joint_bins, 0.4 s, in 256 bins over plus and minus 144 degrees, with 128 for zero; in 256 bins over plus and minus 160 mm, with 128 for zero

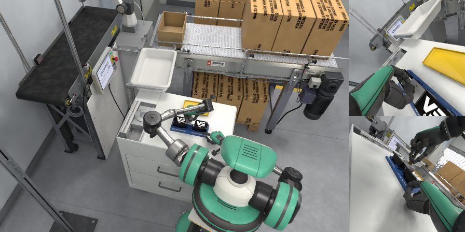R joints 66 8 -86 100 23 -48 44, 399 244 -2, 17 29 -94, 49 80 33, 0, tips 32 78 95, 29 110 121, 5 40 64, -10 37 58, -22 37 54. L joints 117 75 -109 118 63 -109 123, 437 406 98, 0 1 -100, -7 -100 0, 26, tips 15 -27 124, 23 -68 125, 6 -68 124, -10 -40 63, -21 -39 56. Torso joints 223. Base. Camera -559 -17 1433, 56 30 -77, 49 -87 1

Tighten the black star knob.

128 128 128 128 128 128 128 0 128 128 128 128 128 128 128 128 128 128 128 128 128 128 128 128 139 129 136 120 142 103 30 128 127 128 128 129 128 128 129 128 128 128 126 127 128 126 128 128 128 128
